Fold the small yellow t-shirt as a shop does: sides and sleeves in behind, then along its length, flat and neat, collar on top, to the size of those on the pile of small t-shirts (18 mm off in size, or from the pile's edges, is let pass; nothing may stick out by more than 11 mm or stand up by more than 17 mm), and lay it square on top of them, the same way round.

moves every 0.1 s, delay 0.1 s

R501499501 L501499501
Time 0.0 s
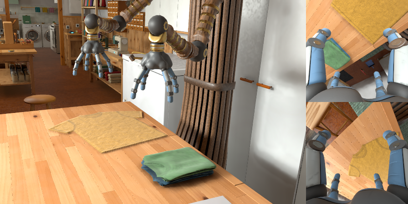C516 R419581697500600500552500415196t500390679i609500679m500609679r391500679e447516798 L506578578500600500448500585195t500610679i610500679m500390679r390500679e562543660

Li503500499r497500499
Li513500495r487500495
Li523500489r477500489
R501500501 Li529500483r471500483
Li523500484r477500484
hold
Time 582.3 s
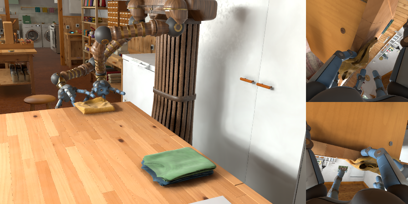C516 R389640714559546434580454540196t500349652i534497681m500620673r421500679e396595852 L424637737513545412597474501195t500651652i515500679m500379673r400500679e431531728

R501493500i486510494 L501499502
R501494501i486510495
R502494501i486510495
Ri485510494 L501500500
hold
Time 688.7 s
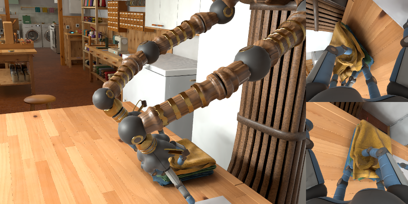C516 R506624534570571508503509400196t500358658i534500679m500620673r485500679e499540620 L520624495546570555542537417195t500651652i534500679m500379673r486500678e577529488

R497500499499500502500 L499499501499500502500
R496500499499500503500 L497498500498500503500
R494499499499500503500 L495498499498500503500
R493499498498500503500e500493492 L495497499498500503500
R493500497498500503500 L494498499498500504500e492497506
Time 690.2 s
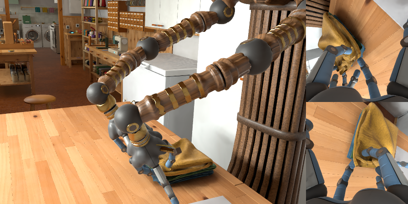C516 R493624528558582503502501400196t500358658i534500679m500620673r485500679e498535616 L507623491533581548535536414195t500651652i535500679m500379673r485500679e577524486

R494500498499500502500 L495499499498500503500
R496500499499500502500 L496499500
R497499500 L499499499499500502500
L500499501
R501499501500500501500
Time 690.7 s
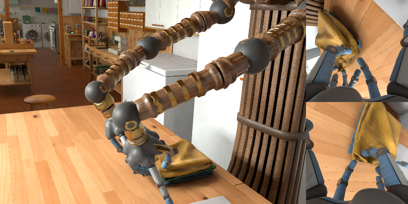C516 R490625527556583502502500400196t500358658i534500679m500620673r485500679e498534615 L505623490530584546534536413195t500651652i535500679m500379673r485500679e576523486

hold
hold
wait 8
R501498501 L502498502
L501497501
R500496501 L501496501
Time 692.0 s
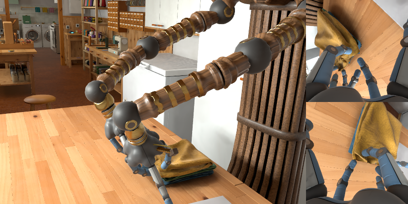C516 R490624527555583502502500400196t500358658i534500679m500620673r485500679e498534615 L504623489530584546534536413195t500651652i535500679m500379673r485500679e576523486

R500495501 L501495501
R499493500 L500492501
R499491500 L500490501
R500488501 L501488501
R501486502499501501500 L502486501500501502500e499491497
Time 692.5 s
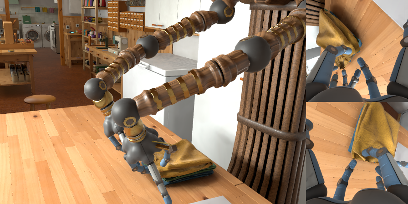C516 R489621526555583502502501400196t500358658i534500679m500620673r485500679e497532615 L503620489530584546534536413195t500651652i535500679m500379673r485500679e576521485

R500484504498501503500e491491512 L504484501500504505500
R500482506498501505500 L507482500499506507500
R500479508498502506500 L511481499499506508500
R501479509497502506500 L513481498500506508500
R501479509497501506500 L514481499500506508500
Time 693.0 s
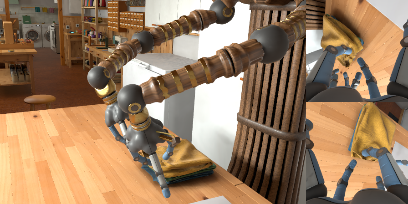C516 R488611529547588497500496400196t500358658i534500679m500620673r485500679e489527629 L507610488524587542521538410195t500651652i535500679m500379673r485500679e588510472

R501481509498501505500 L514481500500506508500
R503482508498501504500e493490514 L514483501500504506500e519486486
R505484507497500504500e494490514 L514484501499501505500
R507484508497500504500 L514484503498500504500
R510485510498500504500 L514484504498500504500
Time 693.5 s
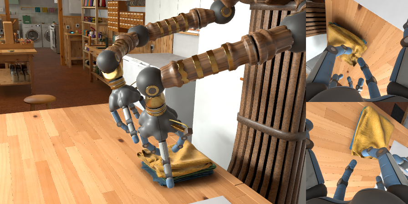C516 R490602533538592492499492400196t500358658i534500679m500620673r485500679e485522640 L514601488516591539511537408195t500651652i535500679m500379673r485500679e602501461

R511485511498500505500 L515485505498500505500
R513485511498500504500 L516485504498500505500
R515486512498500504500 L517486505498500504500
R516487512498500504500e496492515 L517487506498500504500e518487492
R515489511498500504500 L516489507499500504500e516488493
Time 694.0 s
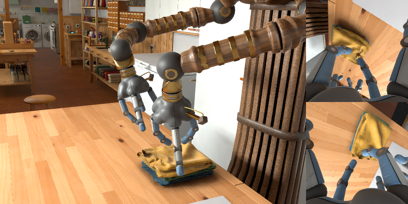C516 R497594538529595488500488401196t500358658i534500679m500620673r485500679e482518651 L522594490507594534507534406195t500651652i535500679m500379673r485500679e615492455

R513490510498499503500 L514490506499500503500
R512493508498499502500 L512492505499500502500
R510495507499500501500 L509494504499500502500
R507497505500500501500 L506496503
R504498503 L504498502500500501500
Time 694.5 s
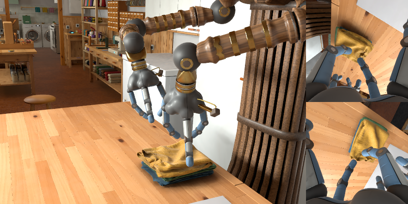C516 R502591542525596486501485401196t500358658i534500679m500620673r485500679e481516656 L527590492503595532506532405195t500651652i535500679m500379673r485500679e623488452

L502499502
hold
hold
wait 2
L500499501
hold
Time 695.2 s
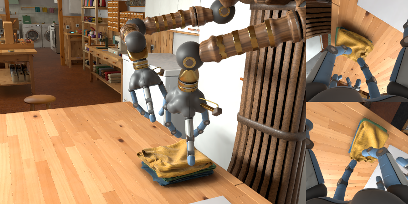C516 R502591542525596486501485401196t500358658i534500679m500620673r485500679e481516656 L528590493503595532506532406195t500651652i535500679m500379673r485500679e623488452

L500500501
L500500501
hold
hold
R501499502 Li506500499r494500500
Li514500504
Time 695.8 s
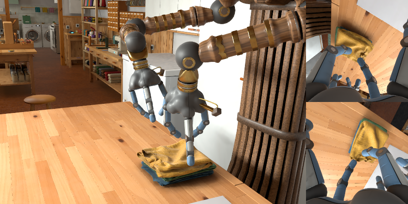C516 R502591542525596486501485401196t500358658i534500679m500620673r485500679e481516656 L527590492503595533506532406195t500651652i535500679m500379673r485500679e623488452

Li514500504r486500506
Li514500503r486500505
Li514500502r486500505
Li515500502r485500504
Li515500501r485500504
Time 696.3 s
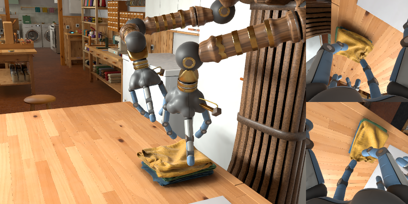C516 R502590542525596486501485401196t500358658i534500679m500620673r485500679e481516657 L527590492503595533506532406195t500651652i558500684m500379673r465500685e623488452

Li515500501r485500503
Li515500500r485500502
Li515500500r485500502
Li515500499r485500501
Li515500498r485500501
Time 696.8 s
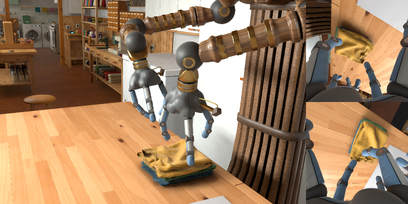C516 R502590542525596486501485401196t500358658i534500679m500620673r485500679e481516657 L527590492503595533506532406195t500651652i578500685m500379673r445500689e623488452

Ri506500499r494500500 Li515500498r485500500
Ri510500501 Li515500497r485500500
Ri514500504r494500500 Li515500496r487500499
Ri514500503r486500505 Li515500496r489500498
Ri514500503r486500505 Li515500495r490500498
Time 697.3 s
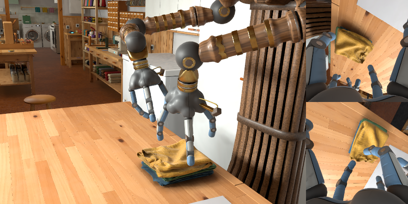C516 R502590542525596486501485401196t500358658i548500682m500620673r478500679e481516657 L527590492503595533506532406195t500651652i603500680m500379673r422500689e623488452

Ri514500502r486500505 Li512500496r490500498
Ri515500502r486500504 Lt500499501i510500496r489500497
Ri515500501r485500504 Lt500495504i506500498r489500497
Ri515500500r485500503 Lt500494504r489500497
Ri515500500r485500502 Lt500495503r488500497
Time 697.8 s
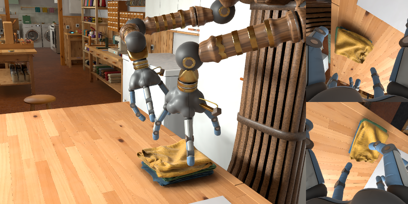C516 R502590542525596486501485401196t500358658i567500684m500620673r457500686e481516657 L527590492503595533506532406195t500648655i617500675m500379673r408500685e623488452

Ri515500499r485500502 Lt500496502r489500496
Ri515500499r485500501 Lt500496502r490500496
Ri515500498r485500501 Lr491500496
Ri515500497r485500500 Lr490500496
Ri515500497r485500500 Lr490500495
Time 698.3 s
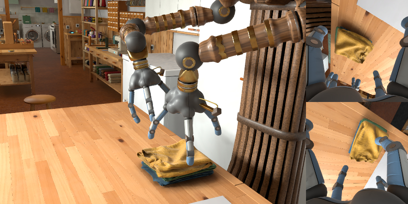C516 R502590542525596486501485401196t500358658i590500683m500620673r435500689e481516657 L527590492503595533506532406195t500642658i618500675m500379673r393500680e623488452

Ri515500496r485500499 Lr491500496
Ri514500496r485500498
Ri512500496r488500498
Ri509500497r489500497
Ri507500498r489500497
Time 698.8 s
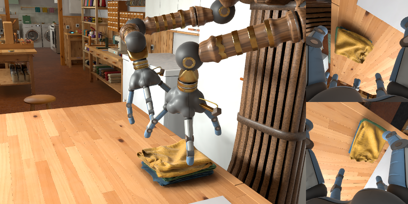C516 R502590542525596486501485401196t500358658i611500677m500620673r413500687e481516657 L527590492503595533506532406195t500641658i618500675m500379673r383500676e623488452

Ri505500499r489500497
Ri504500499r488500496
Rr489500496
Rr490500496
Rr489500496
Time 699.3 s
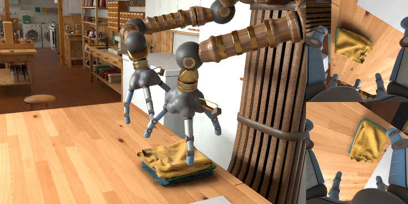C516 R502590542525596486501485401196t500358658i617500675m500620673r397500682e481516657 L527590492503595533506532406195t500641658i618500675m500379673r382500676e623488452

Rr489500495
Rr490500495
hold
hold
R502500501499500501500 L502500502
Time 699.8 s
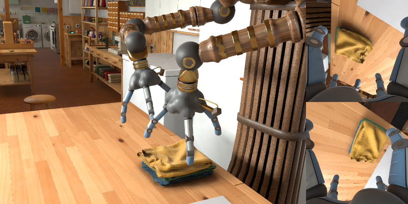C516 R502590542525596486501485401196t500358658i617500675m500620673r383500675e481516657 L527590492503595533506532406195t500641658i618500675m500379673r382500676e623488452

R504501501 L503501503
R507503502499500502500 L505503505499500501500
R510504502499500503500 L507504506499500502500
R513506503498500503500 L510506508499500502500
R516508503497500504500 L512508510499500502500e504499499
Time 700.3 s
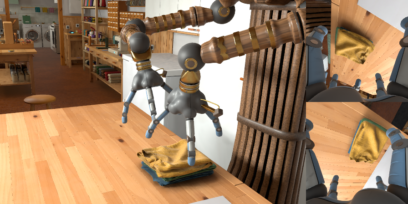C516 R505592542522596484501483401196t500358658i617500675m500620673r383500675e482517658 L530592494501595532505532405195t500641658i618500675m500379673r382500676e626489451

R518510503497500505500 L513509512498500503500e507501498
R519510504497500506500 L514509513498500503500e508503498
R520510504497500506500e501504500 L515511513498500503500e508503499
R520510504497500505500e501504498 L515511513498500503500e508503497
R519509503497500505500 L514509513499500504500e508501498
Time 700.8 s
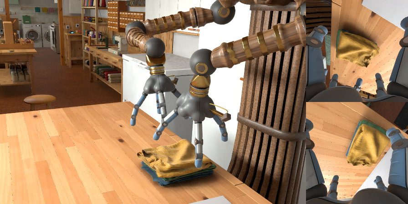C516 R516598544511597478503478403196t500358658i617500675m500620673r383500675e482519660 L537598501495596528503528404195t500641658i618500675m500379673r382500676e631488450

R520511503497500506500 L515511513499500503500
R520510503497500506500 L514510512498500503500
R520511504497500505500 L515511513498500503500
R520511504497500505500 L515510513499500503500
R520510503498500506500 L514510513499500503500
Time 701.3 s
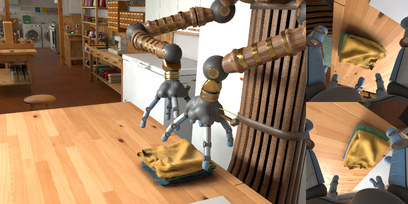C516 R526604545501596473506473404196t500358658i617500675m500620673r383500675e484524658 L545604507489596526502526403195t500641658i618500675m500379673r382500676e636489449

R520510503498500506500 L515511513498500503500e504502499
R520511503497500506500 L514510513498500503500
R519510504497500505500 L513509512498500503500
R516509504498500505500 L512508511499500503500
R514507503498500504500 L511508509499500502500
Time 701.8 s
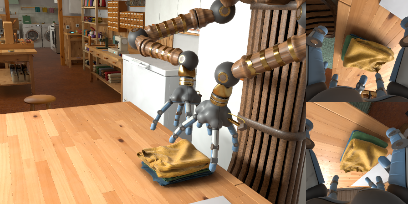C516 R536610546491594468509469405196t500358658i617500675m500620673r383500675e486530654 L552610513484596523500523403195t500641658i618500675m500379673r382500676e640491448

R511505502498500503500e501505494 L508506507499500502500
R507503502 L505503506
R504503502500500501500 L504502504
hold
hold
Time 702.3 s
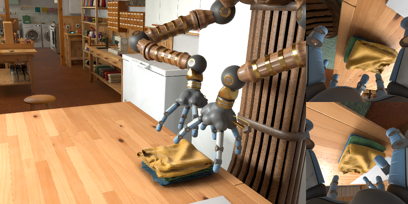C516 R539612546488594467510468406196t500358658i617500675m500620673r383500675e486532652 L554612515482596522500522402195t500641658i618500675m500379673r382500676e642494448

hold
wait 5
Li493500503r506500502
Li486500506r514500506
Li486500505r514500505
Li485500505r515500505
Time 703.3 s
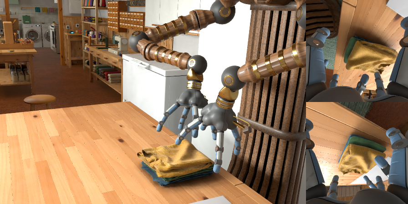C516 R539612546488594467510468406196t500358658i617500675m500620673r383500675e486532652 L554612515482596522500522402195t500641658i607500680m500379673r393500680e642494448

Li485500504r515500504
Li485500503r515500504
Li485500503r515500503
Li485500502r515500502
Li485500502r515500502
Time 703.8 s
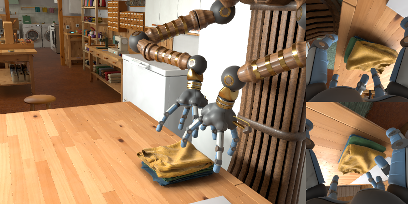C516 R539612546488594467510468406196t500358658i617500675m500620673r383500675e486532652 L554612515482596522500522402195t500641658i585500685m500379673r415500685e642494448

Li485500501r515500501
Li485500500r514500501
Li489500500r513500500
Ri490500504r510500504 Li491500499r512500500
Ri486500505r514500505 Li494500499r511500500
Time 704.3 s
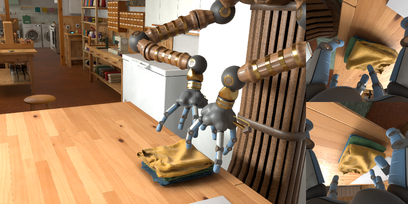C516 R539612546488594467510468406196t500358658i613500677m500620673r387500677e486532652 L554612515482596522500522402195t500641658i564500685m500379673r437500686e642494448

Ri486500505r514500505 Li495500499r510500500
Ri485500504r515500504 Li495500498r510500500
Ri485500504r515500504 Li496500498r510500500
Ri485500503r515500503 Li496500498r510500500
Ri485500503r515500503 Li496500498r510500499
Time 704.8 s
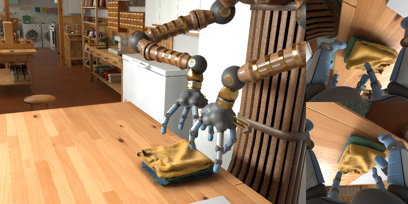C516 R539612546488594467510468406196t500359658i592500683m501620673r408500683e486532652 L554612515482596522500522402195t500641658i558500683m500379673r450500686e642494448

Ri485500502r515500502 Li495500498r511500499
Ri485500501r513500502 Li495500498r511500499
Ri485500501r512500501 Li495500498r510500499
Ri485500500r511500501 Lr511499498
Ri487500499r511500501 Li498500499r512499497
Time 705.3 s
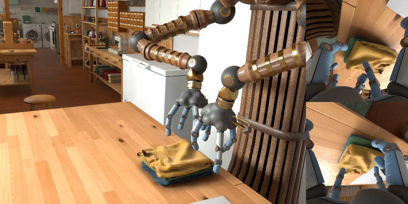C516 R539612546488594467511468406196t500358658i570500685m502620674r427500685e486532652 L554612515482596522500522403195t500641658i551500680m500379673r462501685e642494448

Ri491500499r510500501 Lr512499497
R500500501i493500499r510500501 Lr511499497
Ri494500498r510500500 Lr510499497
Rr510500500 Lr510499497
Ri496500498r510500500 Lr510498497
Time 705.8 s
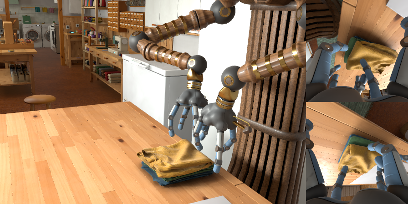C516 R539612546488594467510468406196t500358658i557500683m501619674r444500686e486532652 L554612515482596522500522403195t500641658i550500679m500379673r478502681e642494448

Ri496500498r510500500 Lr509498497
Ri496500498r510500500
R500500501500500500500i496500498r510500499 Lr503499499
R500501502500499500500i496500498r511500499 L500500502
R500502502500498500500r511500498 L501502501499499500500
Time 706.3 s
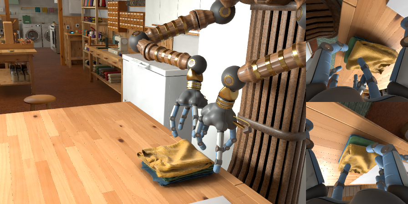C516 R539612546488594467511468406196t500358658i551500680m500619674r459500686e486532653 L554612515482596522500522402195t500641658i550500679m500379673r485500679e642494448

R499503502500497500500r511500498 L501503500499497500500
R498504502500496500500r511500498 L501504500500495500500
R498505503500495500500r510500498 L501505500500495500500e500505500
R499505503500495500500r510500497 L502505499500495501500e502504500
R499505503500495500500r510500497 L502505499500495501500e503505500
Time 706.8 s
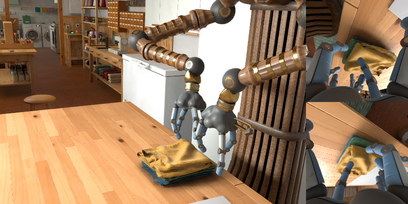C516 R538615547490594466518468407196t500358658i550500679m500620674r473500683e486531654 L555615514480596520508522403195t500641658i550500679m500379673r485500679e643496448

R499505502500495500500r510500497 L502505500499495500500e501507500
R499503502500496500500r509500497 L501503500499496500500e501507500
R500502502500497500500 L500502501
hold
hold
